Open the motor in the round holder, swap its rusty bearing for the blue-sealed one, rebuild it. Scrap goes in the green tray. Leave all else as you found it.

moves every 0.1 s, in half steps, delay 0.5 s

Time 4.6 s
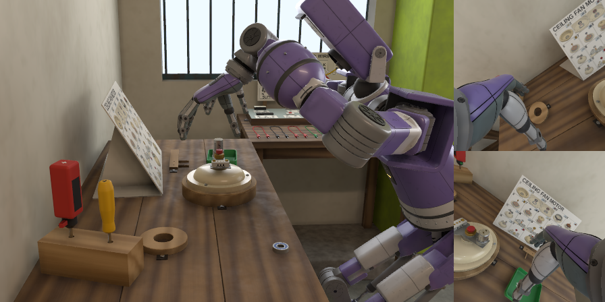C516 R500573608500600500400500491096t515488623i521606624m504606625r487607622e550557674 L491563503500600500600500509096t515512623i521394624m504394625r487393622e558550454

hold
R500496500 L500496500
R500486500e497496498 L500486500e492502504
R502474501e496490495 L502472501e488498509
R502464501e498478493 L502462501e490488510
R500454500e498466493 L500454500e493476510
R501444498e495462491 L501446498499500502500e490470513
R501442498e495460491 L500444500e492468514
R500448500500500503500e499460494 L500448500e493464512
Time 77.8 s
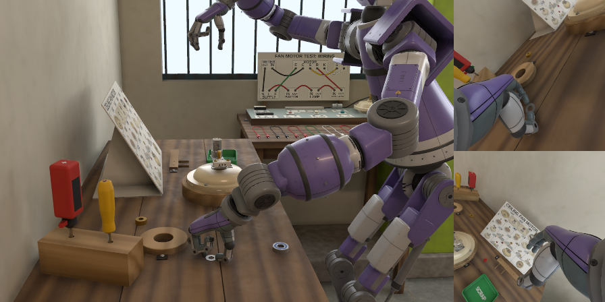C516 R484525635500600500406500467062t515508625i524586626m506585625r490540566e551510694 L492624471497600501590503457013t518473607i518435608m506456565r490458558e581552473

L500496500
L500478500m500500501
L500460500
L500452500
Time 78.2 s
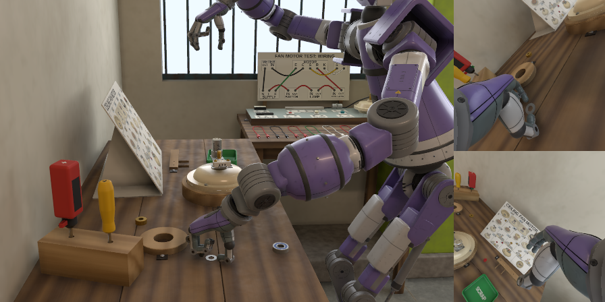C516 R484525635500600500406500467062t515508625i524586626m506585625r490540566e551510694 L492624471497600501590503457018t517476607i517431608m506457572r490459564e581551473

L500458500
L500474500
hold
hold
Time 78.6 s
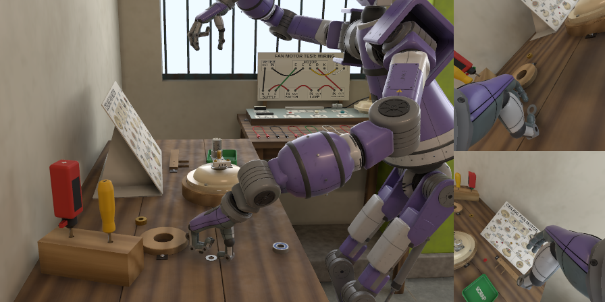C516 R484525635500600500406500467062t515508625i524586626m506585625r490540566e551510694 L492619471497600501590503457018t517476607i517431607m506457574r490460566e582549471

hold
Lt501500501i500499502m500500501
Lt501505508i500491511m499499512
Lt501518516i501478517m498490532
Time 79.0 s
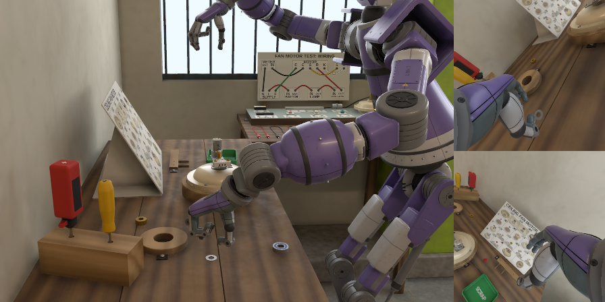C516 R484525635500600500406500467062t515508625i524586626m506585625r490540566e551510694 L492614471497600501590503457018t517476607i517431607m506457574r490460566e584547469

Lt500529516i503469514m499462548
Lt500529508i506474505m501440538
Lt498519501i506487500m502453519
Lt498509498i504496499m502470502
Lt498504499m500489499
hold
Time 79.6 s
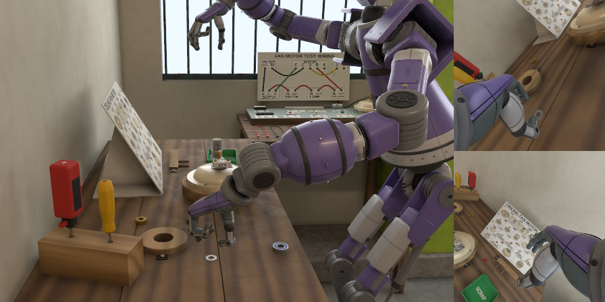C516 R484525635500600500406500467062t515508625i524586626m506585625r490540566e551510694 L492614471497600502590503457038t518487619i517415622m505454596r490460566e583547469

hold
Lm500499500
hold
L501494516500506500500t500489501i500506501m500507500
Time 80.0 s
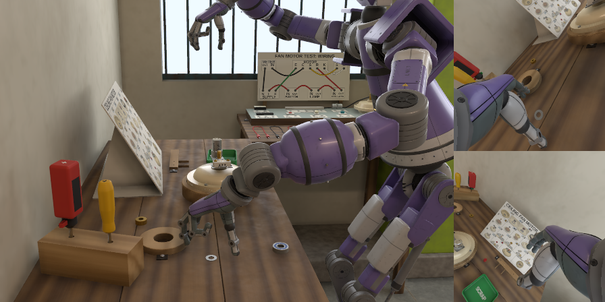C516 R484525635500600500406500467062t515508625i524586626m506585625r490540566e551510694 L492614471497600502590503457096t516511623i523395625m506398625r490460566e583547469

L501482541500514500500t500484501i500511501m500512500
L503470568500524500500t500484501i500512501m500513500
L505462585500530500500t500487500i500512500m500513500e499484494
L506460593502532501500t500486500i500511500m500512500
L505458598502532501500t500487500i500511500m500512500
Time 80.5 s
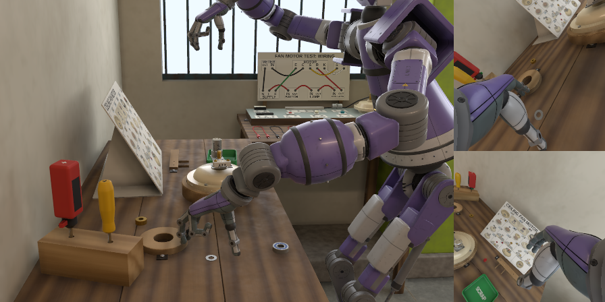C516 R484525635500600500406500467062t515508625i524586626m506585625r490540566e551510694 L492614472497600502589503455096t515510623i524396625m506395625r490460566e584547469

L506460593501532498500t500487500i500511500m500512500
L504458594501532498500t500490500i500511500m500512500
L505460595503532500500t500498500i500511500m500510500
L505460595502532501500t500499500i500505500m500505500
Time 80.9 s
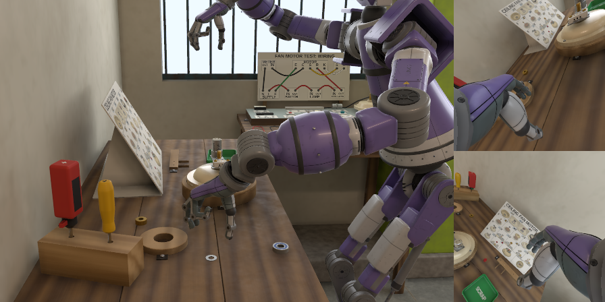C516 R484525635500600500406500467062t515508625i524586626m506585625r490540566e551510694 L493607489497600502579504439065t515491624i523412626m506412625r490460566e583544468

L505458595502534501500t500502500m501500500e462498516
L504458596501534498500t500495499i500502499m500502499r500500499
L504460594501532498500t500499500i500502500m500502500r500499500
L505460595500532500500t500497500i500502500m500501500r500499500
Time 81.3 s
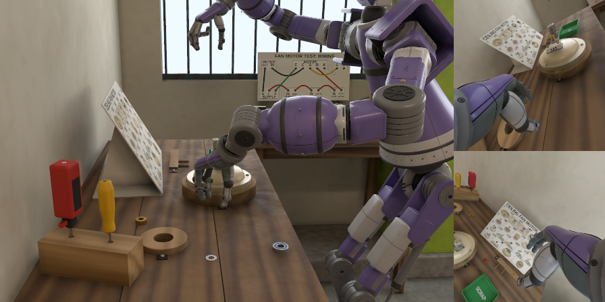C516 R484525635500600500406500467062t515508625i524586626m506585625r490540566e551510694 L494599506498600503565504424040t515479624i523424626m506425625r490460566e579544470

L507458596502532501500t501491498i500506499m500504499r500500498
L507458596503532500500t500498500i500501500m500501500r500501500
L504462586501530498500t500492498i500504499m500504499r500500499
L504468574500526500500t499505501i500497500m500498501r500500502
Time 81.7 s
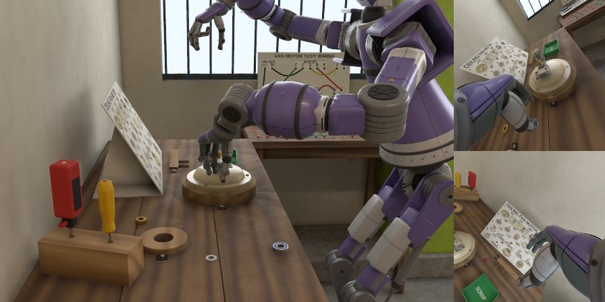C516 R484525635500600500406500467062t515508625i524586626m506585625r490540566e551510694 L495590528498600504543504410033t515477624i523429625m506429625r490460565e571544474

L502478550500518500500i500498500r500500501e469490527
L500490523i500497501
hold
hold
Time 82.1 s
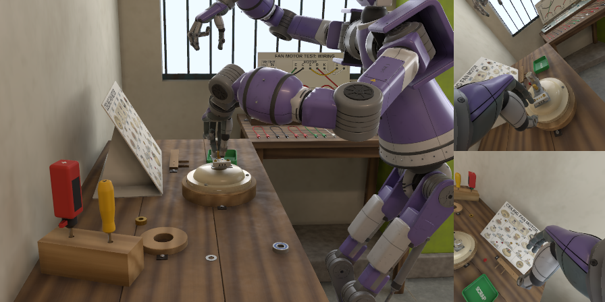C516 R484525635500600500406500467062t515508625i524586626m506585625r490540566e551510694 L496582545499600505524505403026t516473623i523432625m506431624r490460565e560545482

hold
hold
L503524500500494500500
L506550499500490500500
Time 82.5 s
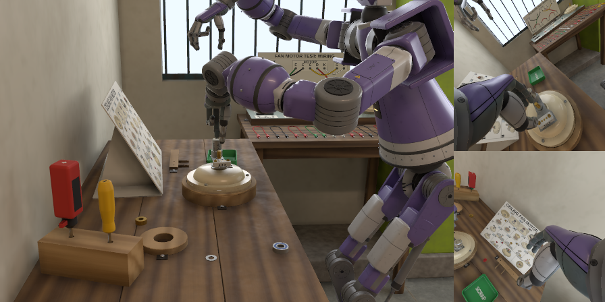C516 R484525635500600500406500467062t515508625i524586626m506585625r490540566e552510694 L496578554499600505513505401032t515477624i524429625m506430625r490460566e556544486

L504566498
L501560498
L503550500
L500534500
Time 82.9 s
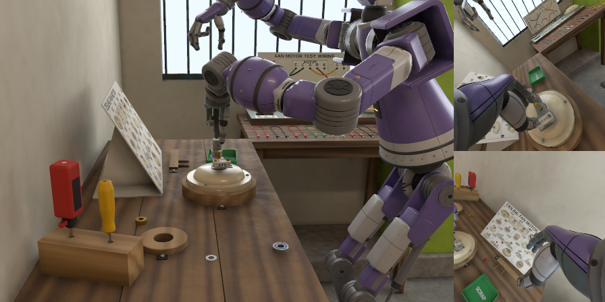C516 R484525635500600500406500467062t515508625i524586626m506585625r490540566e552510694 L496580554499600505515505401033t515477624i524430626m506430625r490460566e556544486

L500522500
L502518501
L502512501
hold
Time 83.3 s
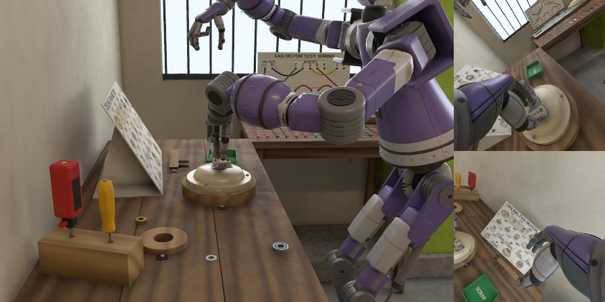C516 R484525635500600500406500467062t515508625i524586626m506585625r490540566e552510694 L497592554500600505518505402033t515477624i523430626m506430625r490460566e559550486

hold
hold
Lt500496501i500506500m500504501
Lt500496500m500504500
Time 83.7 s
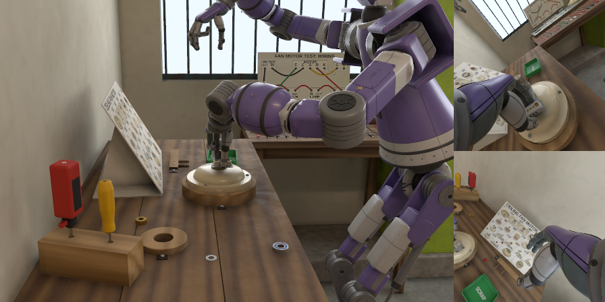C516 R484525635500600500406500467062t515508625i524586626m506585625r490540566e552510694 L497596554499600505518505402032t515477624i523430626m506430625r490460566e560551487

L500500500t500495500i500506500m500505500
Lt500495500i500506500m500505500
Lt500496500i500506500m501505500
Lt500496500i500501500m501505500
Lt500499500i500502500m500501500
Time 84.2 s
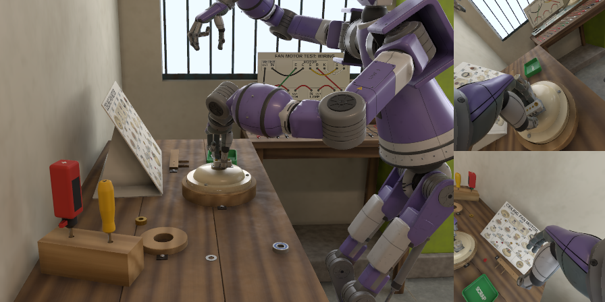C516 R484525635500600500406500467062t515508625i524586626m506585625r490540566e552510694 L497596554499600505518505402025t515474624i524435626m506434625r490460566e560551487

Lt501491497i499506498m500503498r500500499
Lt502483495i499510497m499507497r500500497
Lt502478492i498512495m499510495
L500500500t502479493r500500497
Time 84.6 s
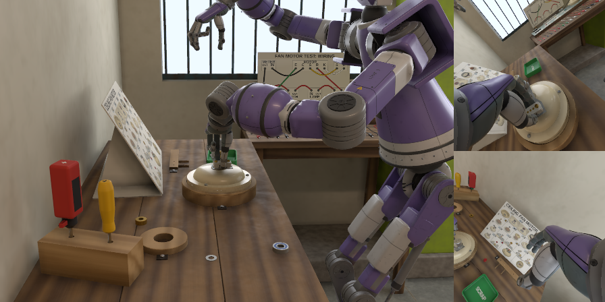C516 R484525635500600500406500467062t515508625i524586626m506585625r490540566e552510694 L497596554499600505518505402018t515471625i524438626m507438626r490460566e560551487

Lt502479493i498512496r500500497
L500498500
L500494500r500500497
L500492500
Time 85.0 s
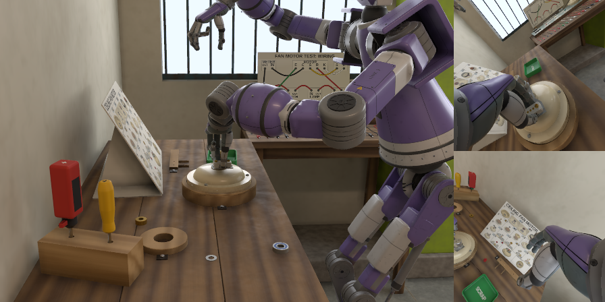C516 R484525635500600500406500467062t515508625i524586626m506585625r490540566e552510694 L497596554499600505518505402015t515469624i524439625m506439625r490460563e560551487

L500486500r500499497
L500482500
L500478500
L500474500r500499498
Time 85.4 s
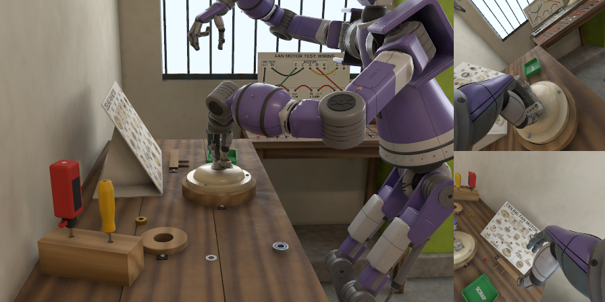C516 R484525635500600500406500467062t515508625i524586626m506585625r490540566e552510694 L497595554499600505518505402015t515469624i524439626m506439625r490460561e560551487

L500470500
L500472500
L500472500r500499499
L500470500
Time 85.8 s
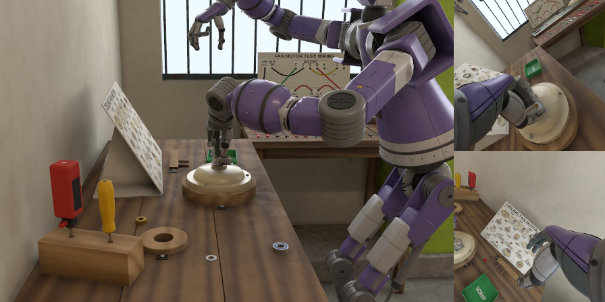C516 R484525635500600500406500467062t515508625i524586626m506585625r490540566e552510694 L497592554499600505518505402015t515469624i524439626m506439625r490459558e559550486

L500470500
L500476500e498486493
L500488500
hold
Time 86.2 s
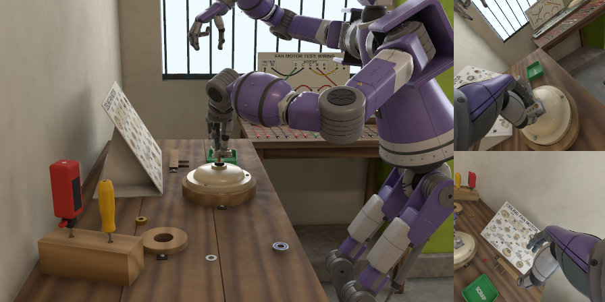C516 R484525635500600500406500467062t515508625i524586626m506585625r490540566e552510694 L497587554499600504518505402015t515469624i524439626m506439625r490458556e558548486

hold
hold
L484492485502486501500
L469484468502472501500
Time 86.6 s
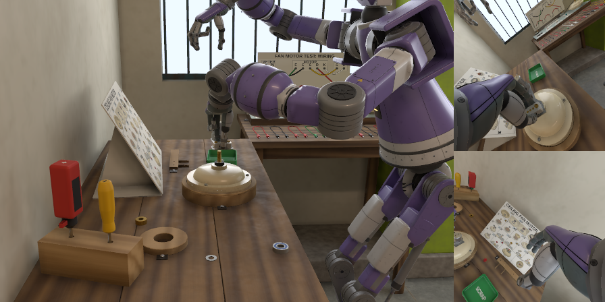C516 R484526635500600500406500467062t515508625i524586626m506585625r490540566e551510694 L497582554499600504518504402015t515469624i524439626m506439625r490457556e558545485

L462482461502464501500
L462486461500464500500
L464494462500464500500
L462496461500464500500
L462500461502464501500
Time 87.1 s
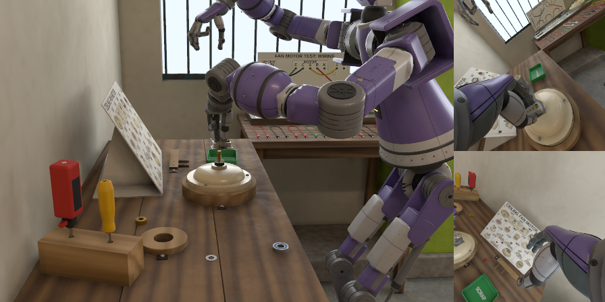C516 R484525635500600500406500467062t515508625i524586626m506585625r490540566e551510694 L495581552499600505524505403015t515469624i524439626m506439625r490457556e558544484

L461498459502464501500
L464502462500466500500
L464504465500466500500
L469510468499466502500
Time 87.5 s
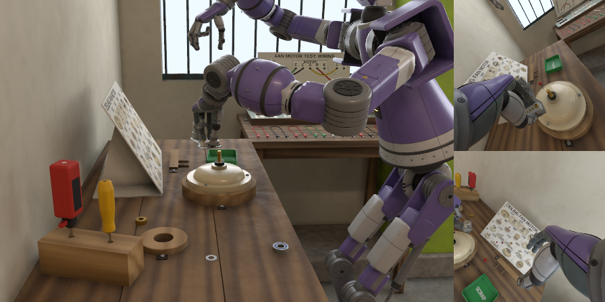C516 R484525635500600500406500467062t515508625i524586626m506585625r490540566e551510694 L487579544498600504548505413015t515469624i524439626m506439625r490457556e560543482

L472520471499468502500e502500497
L472544471499474502500e502508501
L472566471502480501500
L476584476502482501500
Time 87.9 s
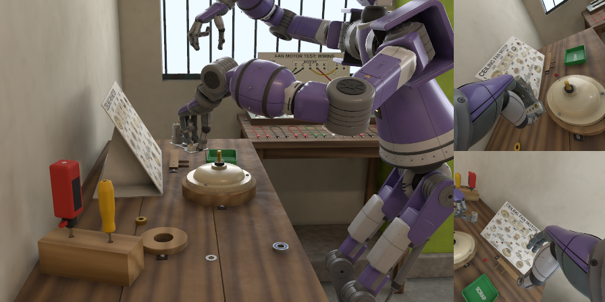C516 R484525635500600500406500467062t515508625i524586626m506585625r490540566e551510694 L478580534497600504571505430015t514469624i524439626m506439625r490457556e560542481

L480596480499482502500
L483600482499484502500
L487596485500486500500
L490576490
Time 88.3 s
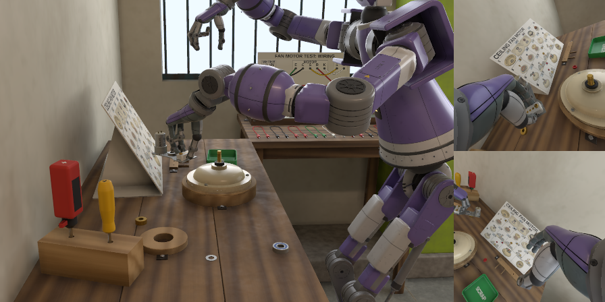C516 R484525635500600500406500467062t515508625i524586626m506585625r490540566e551510694 L472588528496600503583505445015t514469624i524439626m506439625r490457556e561545482

L495558496499496502500
L499538502
L502530501
L502516501
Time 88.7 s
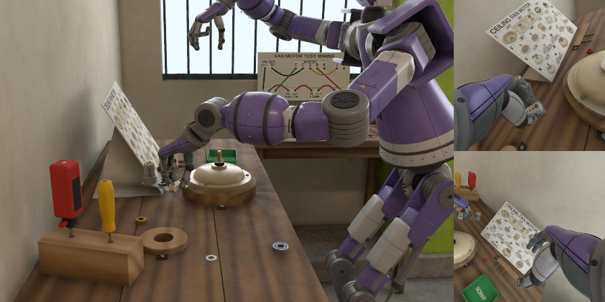C516 R484525635500600500406500467062t515508625i524586626m506585625r490540566e551510694 L468606524496600503589505454015t515469624i524439626m506439625r490457556e560552486

hold
hold
L501504498t502490497i499507498m500505498
Lt501500500i500501500m500501500
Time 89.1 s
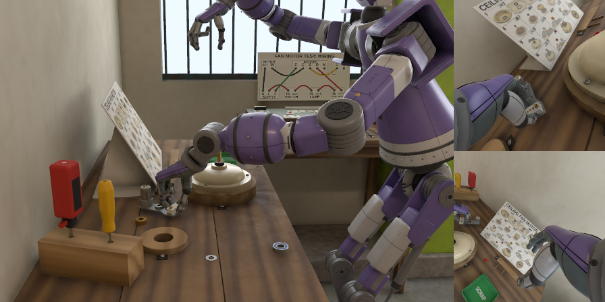C516 R484525635500600500406500467062t515508625i524586626m506585625r490540566e551510694 L468618524496600502590505457015t514469624i524439626m506439625r490457556e560556490

Lt500501500i500499500m500499500
Lt500502500i500498500m500498500
Lt500502500i500498500m500498500
Lt500503500i500497500m500497500
Lt500507500i499491499m500494500r500501504
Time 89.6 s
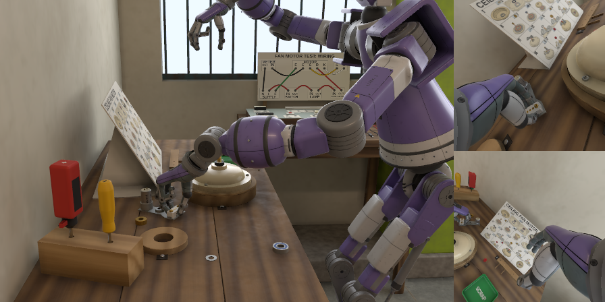C516 R484525635500600500406500467062t515508625i524586626m506585625r490540566e551510694 L467618524495600502590505457016t515469624i524439626m506439625r490457556e560557490

Lt500508500i499490499m500494500r500503506
Lt500504500r500503507
Lt501500500i500499500r500501506
L500482500r500500504
